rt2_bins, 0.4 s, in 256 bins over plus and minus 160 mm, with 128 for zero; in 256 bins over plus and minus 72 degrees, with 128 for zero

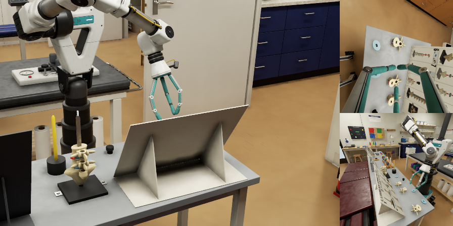R 499 155 132, 46 8 -89, 77 -53 35, 45, tips 0 -8 199, 7 5 199, -60 35 199. Base. Camera 1762 -908 849, -71 58 -40, 62 78 4

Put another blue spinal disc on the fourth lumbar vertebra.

0 101 189 96 126 118 131 189 128 128 128 128 128 128 128 128 128 128 128 128
